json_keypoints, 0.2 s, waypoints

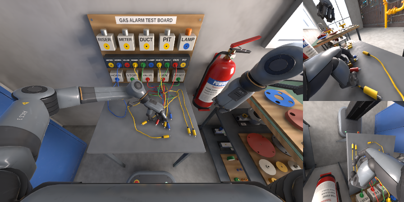R 407 -307 955, 63 -29 -72, -44 63 -64, 6, tips 17 30 108, 25 63 109, 6 44 75, -13 40 67. L 406 -33 775, -35 -10 -93, 20 96 -18, 15, tips 17 -25 108, 26 -68 109, 6 -44 74, -13 -41 67. Base. Head 0 50. Camera 127 0 1282, 65 0 -76, 0 -100 0
{"right": {"points": [331.4, -271.7, 1041.1, 412.6, -315.2, 963.0, 400.9, -298.6, 946.1], "thumb": [17.2, 30.3, 107.7], "index": [25.4, 62.5, 109.2], "middle": [5.6, 44.0, 74.8], "ring": [-13.1, 40.0, 66.8]}, "left": {"points": [447.8, -20.7, 887.2, 409.6, -16.2, 772.3, 402.7, -49.7, 778.5], "thumb": [16.9, -25.0, 107.9], "index": [25.9, -68.5, 109.1], "middle": [5.6, -44.2, 74.4], "ring": [-13.1, -40.6, 66.9]}, "base": [0.0, 0.0, 0.000], "head": [-0.001, 0.869]}

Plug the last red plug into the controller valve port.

{"right": {"points": [331.7, -271.8, 1041.2, 412.8, -315.4, 963.1, 401.2, -298.8, 946.2], "thumb": [17.2, 30.4, 107.8], "index": [25.4, 63.2, 108.6], "middle": [5.6, 43.8, 74.5], "ring": [-13.2, 40.0, 66.5]}, "left": {"points": [447.8, -20.1, 880.2, 409.6, -15.6, 765.2, 402.7, -49.2, 771.5], "thumb": [17.0, -24.8, 107.9], "index": [25.4, -68.6, 109.1], "middle": [5.6, -44.4, 74.3], "ring": [-13.4, -40.4, 66.3]}, "base": [0.1, 0.0, 0.000]}
